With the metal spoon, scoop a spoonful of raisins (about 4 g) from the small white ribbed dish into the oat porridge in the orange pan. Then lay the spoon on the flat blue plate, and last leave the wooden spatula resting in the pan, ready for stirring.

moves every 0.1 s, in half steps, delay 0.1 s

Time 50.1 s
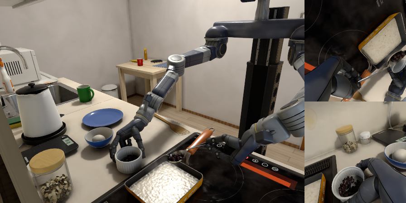C522 R474607389510562422401500487079t514499626i523594626m507592626r490543556l478542551e528556501 L538590376430513570503402521000t516461623i524450625m507450625r490457555l478458551e634561400

hold
Rt502538499i498479501m500481498 L503500501494502496500
R504498505t501516502i499491501m500492500 L504502499487504492500
Rt500499500i500501500m500501500 L503502497476508485500
Rt500499500i500502500m500502500 L503504495467512477500
Rt500498500i500503500m500503500 L503508495462514474500
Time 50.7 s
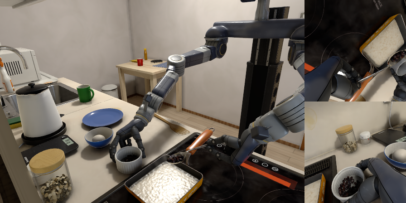C522 R474607389510562422401500487081t514498625i523594626m506592626r490543556l478542551e528557501 L539591375432521571499404527000t516461623i524450625m507450625r490457555l478458551e632558400

Rt500498499i500503500m500504500 L504508494460514473500
Rt500495499i500507499m500512500r500498504l500499502 L504506492458514474500
Rt501494498i500507498r500499504l501498505 L504504492458514474500
Rm500507499r500498507l500499504 L504502492456514474500
R504496505t501497499i501502499 L502498493457516476500
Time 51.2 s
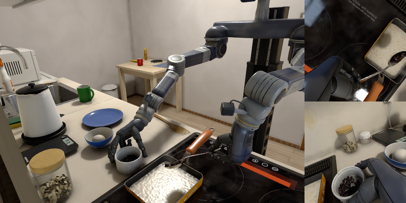C522 R474607389510562422401500487096t514491624i523604625m506605626r490542559l478540553e528557501 L540595372454565561481426564000t516461623i524450625m507450625r490457555l478458551e624549403

R505490509r500501503l500500502 L502498493457516478500e482478510
R504482513i501505499r500500502 L502498493455516479500
R503470522i501506498r500500502l501500502 L503494495455516479500
R502460531i500503499r500499502e477462533 L501490497454516481500
R500448538501502497500l501500502 L501488497455518483500
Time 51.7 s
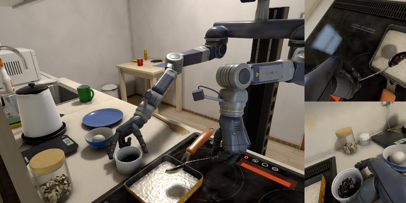C522 R474604391510562422401500487096t515488623i524606624m506606625r490541564l478540557e525554505 L541596368480592532481464591000t516461623i524450625m507450625r490457555l478458551e621544404

R500440538503504495500 L501488496455518483500
R502430537505506490500 L501490496455518485500
R502422539508510485500l500499501e490446528 L501492496455518485500e492488502
R508424550514518479500 L503492495454518488500
R516430562518524471500 L501490497455518489500
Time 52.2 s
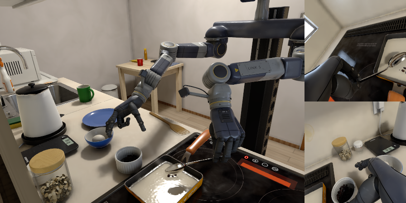C522 R472586401510564424401508493096t515488623i524606624m506606625r490540566l479540559e519539516 L541594365498600491496509600000t516461623i524450625m507450625r490457555l478458551e621540405

R521440573521528466500 L501492497459516490500
R525450578524530463500 L501496497466514492500
R525454578523532461500e510452511 L502498499477510495500
R525454578523532461500e512454505 L502498499486506496500
R525456576523530461500e509470503
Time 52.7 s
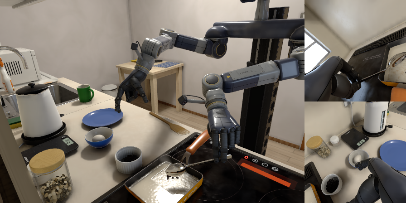C522 R477571421513574434410537524096t515488623i524606624m506606625r490540566l478539560e520523524 L541592362502591458512542590000t515461623i524450625m507450625r490457555l478458551e621539405

R523458570520528464500e502494499
R517470551517520474500e500510494
R510484532512512484500e498514488
R507494515506506492500e499512490
R504498505
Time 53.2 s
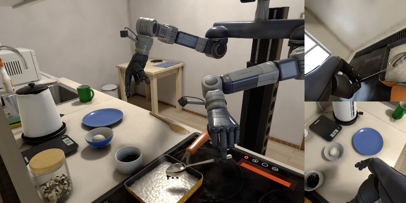C522 R482562437520580443430552549096t515488623i524606624m506606625r490540566l478539560e520520525 L541592362503589455513544589000t515461623i524450625m507450625r490457555l478458551e621539405

hold
hold
hold
hold
L502498499
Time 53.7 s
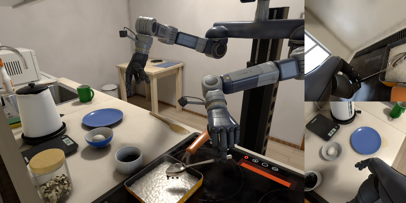C522 R483562438521580444431553550096t515488623i524606624m506606625r490540566l478539560e520520525 L541592362503590455513544589000t515461623i524450625m507450625r490457555l478458551e621539405

hold
hold
hold
Rm500499500
Ri498500500m499485500
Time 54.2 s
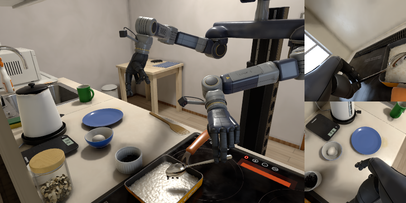C522 R483562438521580444431553550096t515488623i524606624m506606625r490540566l478539560e520520525 L541592362503590455513544589000t515461623i524450625m507450625r490457555l478458551e621539405

Ri495500500m498453485
Ri493500500m499445465
Ri494500500m501459454
Rm502483465
hold
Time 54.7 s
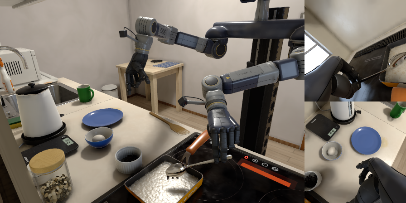C522 R483562438521580444431553550076t515488623i518606624m505553600r490540566l478539560e520520525 L541592362503590455513544589000t515461623i524450625m507450625r490457555l478458551e621539405

hold
hold
hold
hold
hold
